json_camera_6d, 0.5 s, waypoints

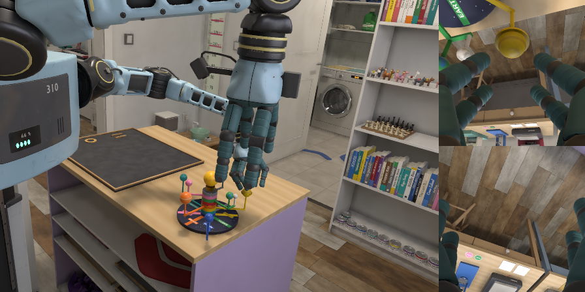R 39 15 492, -9 93 35, 29 -31 90, 112, tips 19 -66 131, 19 66 131, -19 66 131, -19 -66 131. L 97 118 1096, 13 99 1, 85 -11 51, 39, tips 18 28 131, 19 -28 132, -19 -28 131, -19 28 131. Base. Camera 1400, 9 -93 -35
{"right": {"position": [0.039, 0.015, 0.492], "rotation": [-0.952, -0.186, 0.244, 0.292, -0.310, 0.905], "gripper": 0.112, "thumb": [0.019, -0.066, 0.131], "index": [0.019, 0.066, 0.131], "middle": [-0.019, 0.066, 0.131], "ring": [-0.019, -0.066, 0.131]}, "left": {"position": [0.097, 0.118, 1.096], "rotation": [-0.512, 0.060, 0.857, 0.850, -0.113, 0.515], "gripper": 0.039, "thumb": [0.018, 0.028, 0.131], "index": [0.019, -0.028, 0.132], "middle": [-0.019, -0.028, 0.131], "ring": [-0.019, 0.028, 0.131]}, "base": [0.000, 0.000, 0.000]}

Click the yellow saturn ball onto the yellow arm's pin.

{"right": {"position": [0.040, 0.016, 0.492], "rotation": [-0.952, -0.185, 0.244, 0.292, -0.310, 0.905], "gripper": 0.112, "thumb": [0.019, -0.066, 0.131], "index": [0.019, 0.066, 0.131], "middle": [-0.019, 0.066, 0.131], "ring": [-0.019, -0.066, 0.131]}, "left": {"position": [0.094, 0.141, 1.105], "rotation": [-0.502, 0.056, 0.863, 0.856, -0.113, 0.505], "gripper": 0.040, "thumb": [0.018, 0.027, 0.131], "index": [0.019, -0.028, 0.131], "middle": [-0.019, -0.028, 0.131], "ring": [-0.019, 0.027, 0.131]}, "base": [0.000, 0.000, 0.000]}
